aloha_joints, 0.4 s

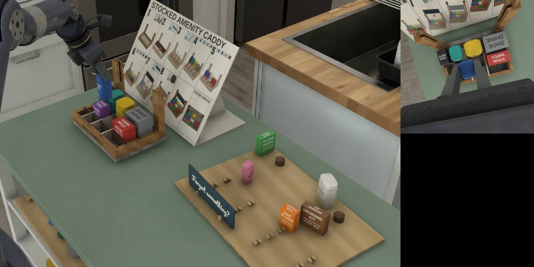R joints -43 56 49 -20 59 -129, 595 410 200, 41 -1 -91, 0 -100 1, 28. Torso joints 575. Base. Camera -37 -793 963, 51 63 -59, 78 -63 0
[-0.747, 0.977, 0.850, -0.341, 1.022, -2.255, 0.25, 0.575, 0.000, 0.000, 0.000]

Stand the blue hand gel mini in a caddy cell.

[-0.824, 1.153, 0.522, -0.337, 1.184, -2.231, 0.23, 0.575, 0.000, 0.000, 0.000]
